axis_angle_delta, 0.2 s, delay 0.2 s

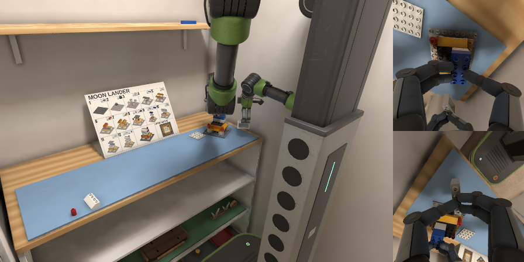R 362 -238 102, 0 0 -100, -75 66 0, 0, tips 0 -10 129, 12 7 130, -12 7 131. L 500 -190 103, 2 -2 -100, 43 -90 3, 15, tips 0 16 127, 12 -16 129, -12 -16 129. Base. Camera -396 727 626, 69 -58 -44, -63 -77 3

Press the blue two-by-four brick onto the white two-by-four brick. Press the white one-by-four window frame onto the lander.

right position: 0.2 0.0 0.1; rotation: -0.22 0.97 0.03 0.1; thumb: 0.0 0.4 -0.3; index: 0.0 -0.3 -0.2; middle: 0.0 -0.3 -0.2
left position: 0.0 0.1 1.3; rotation: 0.95 -0.32 0.03 0.2; gripper: 1.7; thumb: 0.0 0.1 0.0; index: 0.0 -0.1 0.0; middle: 0.0 -0.1 0.0
base: 0.0 0.0 0.0
